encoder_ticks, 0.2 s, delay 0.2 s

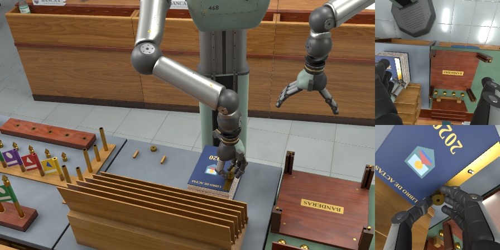R joints 72 13 -98 76 -73 -14 30, 524 -42 121, 1 1 -100, -53 85 0, 20, tips 0 -19 146, 23 14 146, 0 20 148, -23 14 146. L joints 108 49 -115 124 -73 5 51, 427 225 303, -2 -4 -100, 38 92 -4, 126, tips 0 93 134, 23 -90 136, 0 -91 136, -23 -91 136. Torso joints 892. Base. Camera 1560 -166 1165, -78 -1 -62, 4 100 -6
2867,2199,930,2908,1218,1886,2386,20,0,-19,146,23,14,146,0,20,148,-23,14,146,3274,2609,738,3464,1223,2101,2625,126,0,93,134,23,-90,136,0,-91,136,-23,-91,136,892,0,0,2048

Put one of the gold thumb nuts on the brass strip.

2859,2196,943,2904,1208,1878,2970,5,0,-14,144,23,13,146,0,12,145,-23,14,146,3274,2609,738,3464,1223,2101,2625,126,0,93,134,23,-90,136,0,-90,136,-23,-90,136,892,0,0,2048
